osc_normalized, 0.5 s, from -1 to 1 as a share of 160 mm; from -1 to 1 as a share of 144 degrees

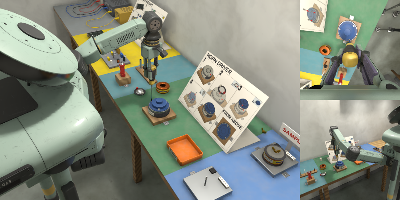R 700 219 235, 0 0 -100, -100 -7 0, 31. Base. Camera -5 -594 924, 51 60 -62, 76 -65 0

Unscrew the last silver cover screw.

[0.009, 0.015, 0.000, -0.001, 0.000, -0.438, 1.00, 0.000, 0.000, 0.000]
